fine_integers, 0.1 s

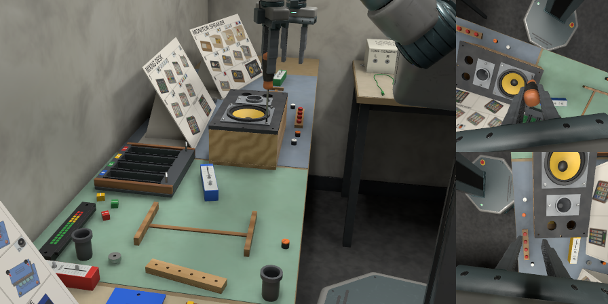R 465 -249 1031, 0 0 -100, 100 0 0, 46. L 464 36 1075, 1 0 -100, -61 79 -1, 29. Base. Camera 97 1354 1451, 31 -85 -42, -94 -35 1
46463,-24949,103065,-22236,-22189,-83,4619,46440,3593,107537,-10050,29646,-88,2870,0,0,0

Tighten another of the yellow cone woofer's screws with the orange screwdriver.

46424,-25014,103071,-22227,-22181,-69,4619,46424,3647,107358,-1015,31406,14,0,-10,11,4
